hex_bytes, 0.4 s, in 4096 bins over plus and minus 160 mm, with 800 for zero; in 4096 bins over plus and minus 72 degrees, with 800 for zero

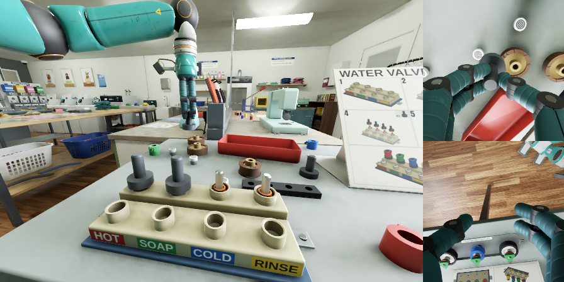R 384 -56 -133, 1 100 1, -96 0 27, 49, tips 0 -34 146, 12 33 147, -12 33 147. L -68 37 423, 0 100 1, -18 -1 98, 8, tips 0 13 145, 12 -11 146, -12 -13 146. Base. Camera 186, 0 28 96, 100 0 0

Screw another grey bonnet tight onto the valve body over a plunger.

8008008008008008009A780080080080080080080080080072926180C7FF804760FFF800800800800800800800800800800800800
